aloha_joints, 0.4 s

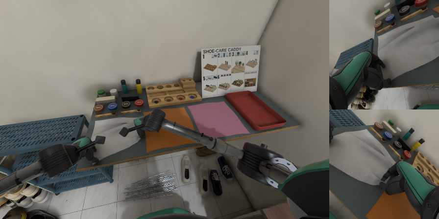R joints 36 25 -57 106 21 -71 46, 453 21 14, -3 11 -99, 95 31 0, 0, tips 15 40 123, 17 54 124, 6 45 63, -10 43 56, -22 41 51. L joints 31 68 -60 131 20 -71 88, 392 215 16, 2 -11 -99, -95 -30 1, 23, tips 15 -20 125, 15 -74 126, 7 -43 75, -10 -40 66, -21 -39 59. Torso joints 344. Base. Head -12 42. Camera 98 -18 515, 70 -16 -70, -21 -98 1
[0.541, 1.191, -1.041, 2.290, 0.354, -1.245, 1.531, 0.24, 0.015, -0.020, 0.125, 0.015, -0.074, 0.126, 0.007, -0.043, 0.075, -0.010, -0.040, 0.066, -0.021, -0.039, 0.059, 0.625, 0.429, -0.999, 1.849, 0.366, -1.239, 0.796, 0.00, 0.015, 0.040, 0.123, 0.017, 0.054, 0.124, 0.006, 0.045, 0.063, -0.010, 0.043, 0.056, -0.022, 0.041, 0.051, 0.344, 0.000, 0.000, 0.000, -0.212, 0.732]

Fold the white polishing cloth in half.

[0.559, 1.182, -1.028, 2.292, 0.381, -1.267, 1.514, 0.58, 0.015, 0.000, 0.125, 0.015, -0.095, 0.125, 0.006, -0.043, 0.075, -0.010, -0.040, 0.065, -0.021, -0.039, 0.059, 0.624, 0.430, -1.000, 1.846, 0.365, -1.237, 0.795, 0.00, 0.016, 0.053, 0.118, 0.018, 0.044, 0.119, 0.006, 0.045, 0.063, -0.010, 0.044, 0.056, -0.021, 0.041, 0.051, 0.344, 0.000, 0.000, 0.000, -0.213, 0.732]
